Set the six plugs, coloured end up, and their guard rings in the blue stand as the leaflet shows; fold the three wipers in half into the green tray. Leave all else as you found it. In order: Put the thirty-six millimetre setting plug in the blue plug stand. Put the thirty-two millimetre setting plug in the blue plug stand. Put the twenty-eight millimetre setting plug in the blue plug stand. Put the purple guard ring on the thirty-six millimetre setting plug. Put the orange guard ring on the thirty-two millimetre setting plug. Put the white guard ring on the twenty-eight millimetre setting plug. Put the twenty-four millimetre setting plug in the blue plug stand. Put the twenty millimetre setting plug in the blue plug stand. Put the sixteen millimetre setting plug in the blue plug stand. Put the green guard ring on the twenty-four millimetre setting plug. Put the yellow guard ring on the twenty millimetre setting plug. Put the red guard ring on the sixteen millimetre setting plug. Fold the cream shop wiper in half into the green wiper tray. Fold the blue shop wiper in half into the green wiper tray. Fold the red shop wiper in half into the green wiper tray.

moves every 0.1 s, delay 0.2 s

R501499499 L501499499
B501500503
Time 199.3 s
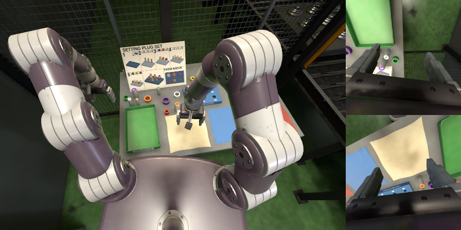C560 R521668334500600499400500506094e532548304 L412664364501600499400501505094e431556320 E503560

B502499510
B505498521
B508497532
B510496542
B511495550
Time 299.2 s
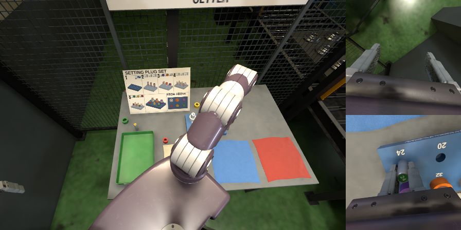C557 R574715367500600500400500495023e557594345 L346665262501600500427501432094e390557245 E457557

R500499499
R500498499
hold
hold
hold
R500498499500500500521
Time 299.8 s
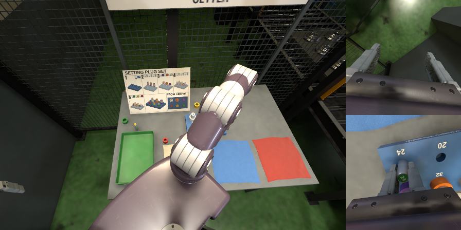C557 R574715367500600500400500495023e557593345 L345665262501600500427501432094e390557244 E457557

R500499499
hold
hold
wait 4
R500490498
R499480498
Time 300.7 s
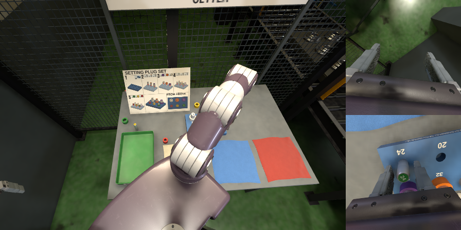C557 R574715367500600499400500495044e557593345 L345665262501600500427501432094e390557244 E457557

R497470498
R493464497
R483470497500499500500
R472481498
R462491499500500500500
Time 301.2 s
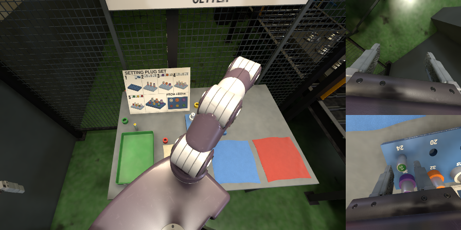C557 R572702367500600500400500495044e553580343 L345665262501600500427501432094e390557244 E457557

R456497499
R453499499
R453500498
R453500498
R453500498
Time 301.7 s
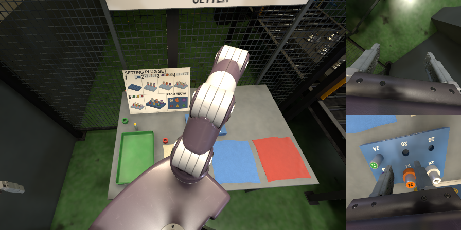C557 R550699367501600500400501495044e538575346 L346665262501600500427501432094e390557244 E457557

R453499498
R454500498
R453500499
R453500499
R453500498
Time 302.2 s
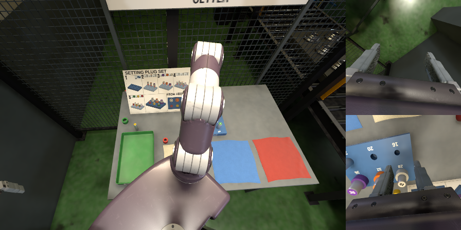C557 R525699367501600500400501495044e520574348 L346665262501600500427501432094e390557244 E457557

R453500498
R453500499
R453500499
R453499498
R453499498
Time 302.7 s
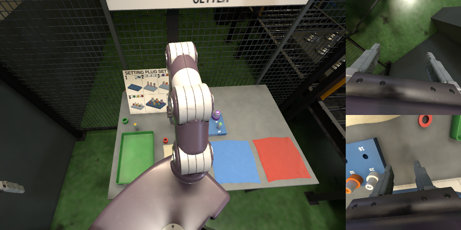C557 R500699367502600500400502494044e501574347 L346665262501600500427501432094e390557244 E457557

R453500499
R454501499
R454502499
R454504500
R453504500
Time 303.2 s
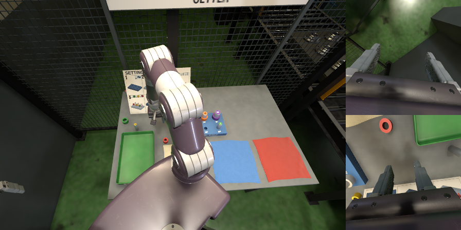C557 R476699367502600500400502494044e484577344 L346665262501600500427501432094e391557244 E457557

R454504500
R453504500
R456504500
R465503500
R476502500
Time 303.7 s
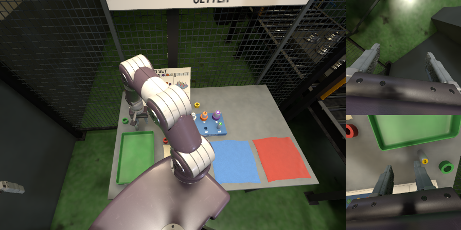C557 R451702367502600500400502494044e470584340 L346665262501600500427501432094e391557244 E457557

R488500500
hold
hold
R501500500
R501501500501499501500
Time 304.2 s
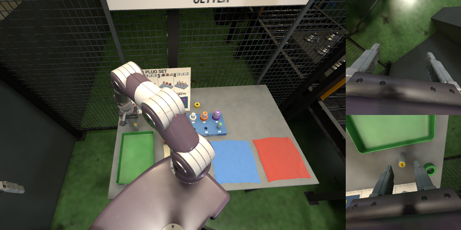C557 R442703367501600500400501494044e467586339 L346665261501600500427501432094e391557244 E457557

R501505501
R502510501500500501500
R503516502
R503520503500500501500
R503523502
